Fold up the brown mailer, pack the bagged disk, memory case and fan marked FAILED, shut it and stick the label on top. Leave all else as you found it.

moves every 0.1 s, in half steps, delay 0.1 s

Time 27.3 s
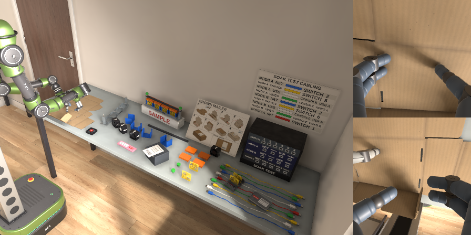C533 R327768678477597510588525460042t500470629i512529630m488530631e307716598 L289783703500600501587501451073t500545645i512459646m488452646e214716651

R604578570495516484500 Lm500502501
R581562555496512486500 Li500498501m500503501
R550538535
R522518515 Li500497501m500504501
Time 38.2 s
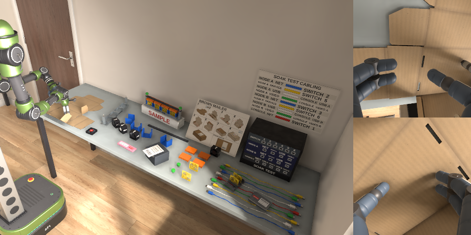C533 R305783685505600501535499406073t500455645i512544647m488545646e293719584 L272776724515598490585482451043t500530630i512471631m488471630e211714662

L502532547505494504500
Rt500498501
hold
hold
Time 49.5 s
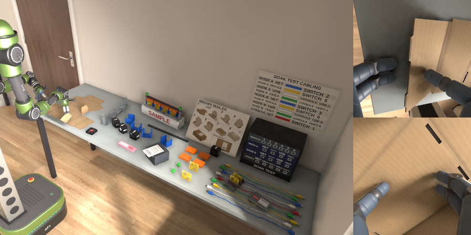C533 R306783685505600501535499406073t500454645i512544647m488544646e293719584 L244785720523596486582473450039t500526628i512470631m488470631e201717654

L523500486496500492500t500496501i500505500m500505500
L519492487493500487500i500505500m500505500
Rt500500501 L513484492492500485500t500495500i500511500m500511500
L513480493492500485500t500495500i500505500m500505500
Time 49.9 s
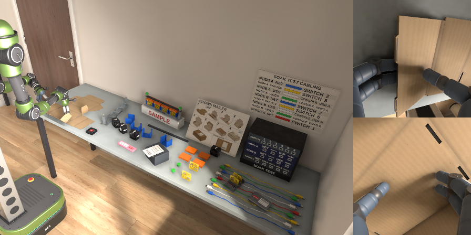C533 R306783685505600501535499406073t500454645i512544647m488544646e293719584 L247785718527595483581468451031t500523630i512475631m488475631e201717654

L513480493493500489500t500495500i500511500m500511500
L513484492497500497500t500495500i500505500m500505500
L511488493t500495500i500505500m500505500
Lt500495500i500506500m500506500
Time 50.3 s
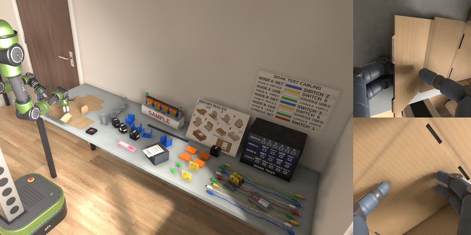C533 R306783685505600501535499406073t500455646i512544647m488545646e293719584 L249782717532593481579463452015t500516630i512484631m488484631e201717654

Rm500494502 Lt500495500
Lt500495500i500506500m500506500
L502500501t500495499i500506499m500506499
Lt500495499i500501499m500500499
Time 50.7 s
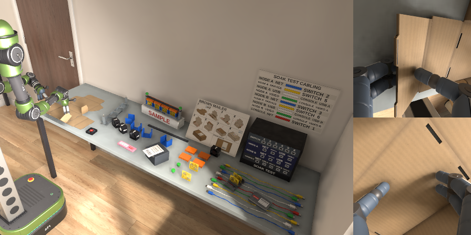C533 R306783685505600501535499406073t500455646i512544647m488545646e293719584 L250782716532593481579463452005t500511630i512489631m488489631e201717653

Lt500497500
Lt500497498i500504498m500504498
Lt500494495i500508496m500508496
Rt500499500 Lt500491493i500510495m500511495
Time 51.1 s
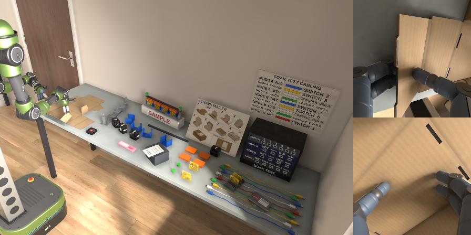C533 R306783685505600501535499406073t500455646i512544647m488545647e293719584 L250782716532593481579463452001t500508629i512490631m488490630e201717653

L503490499501500503500m500508496
L505474497504500508500
L513456492509500511500
L526442485514500515500
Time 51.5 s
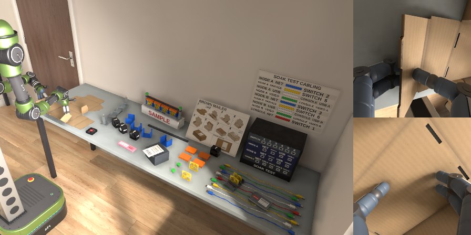C533 R306783685505600501535499406073t500455645i512544647m488545646e293719584 L251780716530594481580465452000t500508628i512493630m488492630e201718653

L539434477518500516500m500507497
Rt500499501m500494501 L551432470520500517500
L561434465522498517500
L569440461522498517500
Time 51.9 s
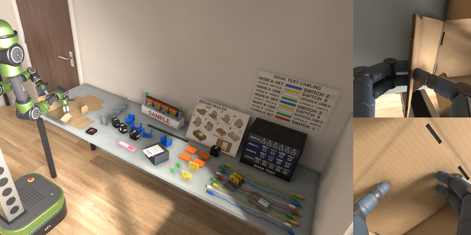C533 R306783685506600501535499406073t500455645i512544647m488545646e293719584 L256770713522597491583477449000t500508628i512493630m488493629e201719647

L575450456522498517500
Rm500493502 L578462453520498515500
L580476452519498514500
L580488452516498516500
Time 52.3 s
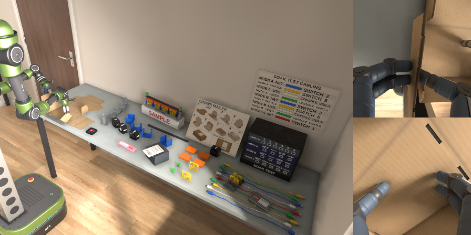C533 R306783685506600501535499406073t500454645i512544647m488544646e293719584 L268762705511599504585492448000t500509629i512493630m488493629e202719641

L567498460512498514500t500495497i500504499m500503499
L546502475t500499500i500501500m500501500
Rt500500501 Lt500501500i500499500m500499500
Lt500502499i500497500m500498500
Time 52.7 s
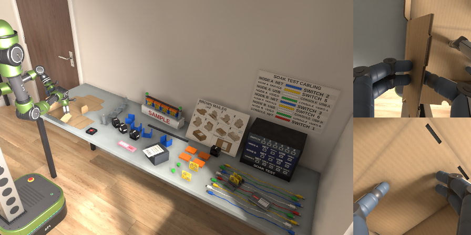C533 R306783685505600501535499406073t500454646i512544647m488544647e293719584 L277762701504599509586501448002t500511631i512492630m488491630e203719640

Rm500494501 Lt500503498i500496499m500497499
Lt500507499i500491500m500493500
Lt500509499m500491500
Lt500506500m500491500
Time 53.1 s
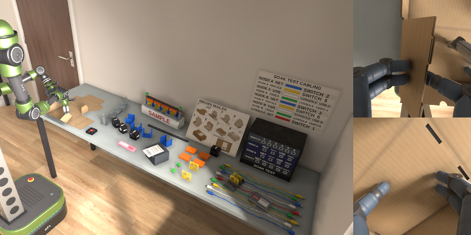C533 R306783685505600501535499406073t500454646i512544647m488544647e293719584 L277761700505599509586501448016t500517629i512485630m488484630e203719640

Li500497500m500493500
Lm500497500
L491486503t500503500i500496500
L477460512m500500501
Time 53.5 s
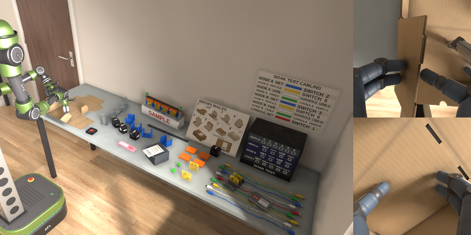C533 R306783685505600501535499406073t500454646i512544647m488544646e293719584 L277761700505599509586501448024t500520629i512481630m488478630e203719640

L457438518i500496500
Rt500500499 L434436523i500498500
Rt500500499 L451462541494500505500t500504501i500496500m500497500
Rt500501500 L504508573485500514500i500497500
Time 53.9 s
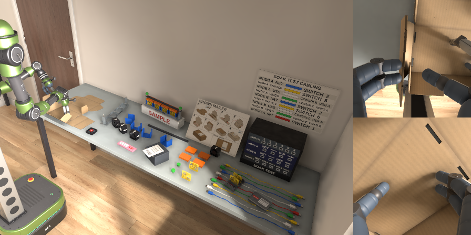C533 R306783685505600501535499406073t500454645i512544647m488544646e293719584 L270753703505599509586500448028t500523629i512477631m488478631e202719640

Rt500501501 L559544598474500521500i500498500
L593564611468500528500t500501500
Rm500494502 L601566607468500528500
L593562596474500523500
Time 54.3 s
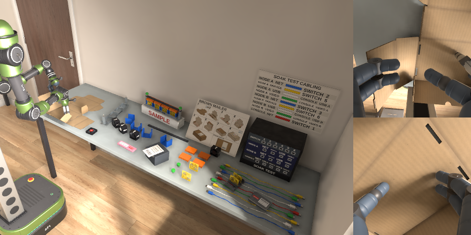C533 R306783685505600501535499406073t500455645i512544647m488545646e293719584 L279760719492600494585503448034t500526630i512475631m488475631e218713662

L576550578479500519500
L550532549
Rt500500501
hold
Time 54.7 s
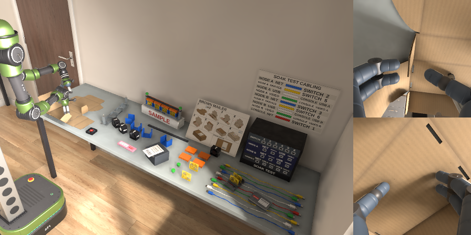C533 R306783685505600501535499406073t500455645i512544647m488545646e293719584 L288766728484598485585506448034t500526630i512475631m488475631e230702677

hold
hold
hold
L497528497
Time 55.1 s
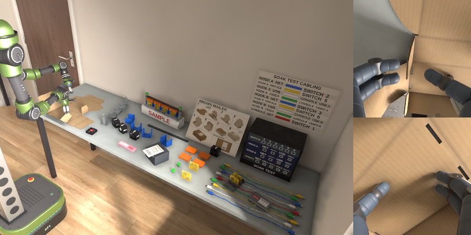C533 R306783685505600501535499406073t500455645i512544647m488545647e293719584 L289767729484598485585506448034t500526630i512475631m488475631e231701678

L492552493
Rt500500501 L489572488499500497500
Rm500493502 L489570488t500496500i500504500m500504500
L490552493t500495500i500505500m500505500
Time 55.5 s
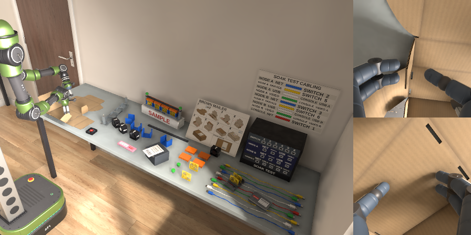C533 R306783685505600501535499406073t500455646i512544647m488545647e293719584 L288774727484598485585505448034t500526630i512475631m488475631e231701678

Lt500491500i500509500m500509500
L496510501t500498499i500502499m500502499
Rm500493501 Lt500493497i500505498m500505498
L500498500t500495500i500505500m500505500
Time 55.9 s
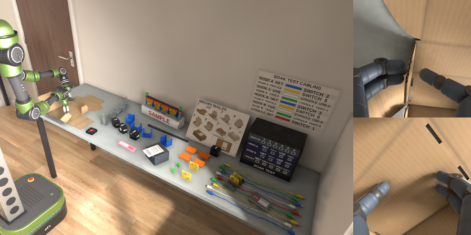C533 R306783685505600501535499406073t500455646i512544647m488545647e293719584 L287779727485598485585505448020t500519629i512482630m488482630e230701678

L503498497t500496501i500504501m500504501
Lt500497501i500504501m500504501
Lt500496500i500505500m500505500
Lt500495500i500505500m500505500
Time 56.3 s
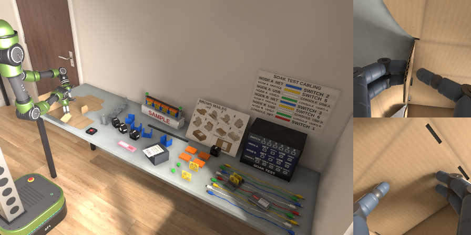C533 R306783685505600501535499406073t500455646i512544647m488545647e293719584 L287779727485598485585505448011t500514629i512486631m488486631e230701678

Lt500495500i500505500m500505500
Lt500496500i500505500m500505500
Lt500495500i500505500m500505500
Lt500498499i500502499m500502499
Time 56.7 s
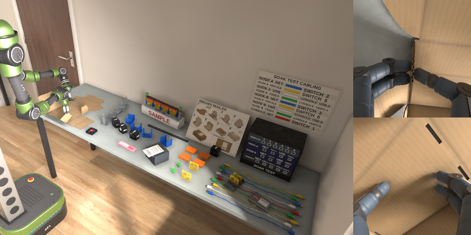C533 R306783685505600501535499406073t500455646i512544647m488545647e293719584 L287778727485598485585505448000t500509630i512492631m488492631e230701678

Lt500492494i500506496m500506496
Lt500487489i500510493m500510493
Rt500501500 Lt500485488i500511492m500512492
Rt500500499 L500498500502500501500i500512493
Rt500500499 L497494497506502500500t500486490
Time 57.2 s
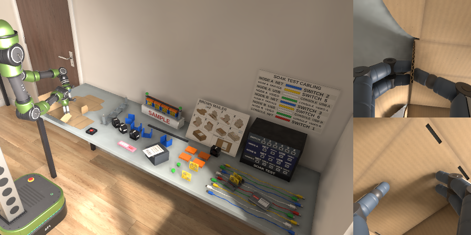C533 R306783685505600501535499406073t500455646i512544647m488545646e293719584 L287779727485598485585505448000t500507628i512492630m488493630e230701678

Rt500500501 L493488489515502500500m500512493
Rt500500501 L488484479523502501500
L482480469531502501500
Rt500500501m500492501 L479482460535502501500
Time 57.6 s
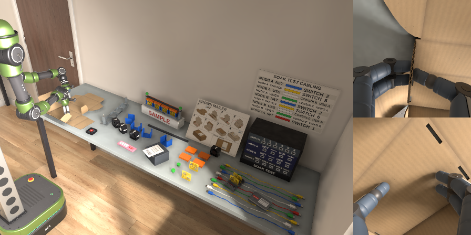C533 R305783685505600501535499406073t500455645i512544647m488545646e293719584 L286778726485598491585508447000t500507628i512493630m488493630e228705673

L476486455539502502500
L473490452539500502500
L473498447539500502500
L471506447536498499500
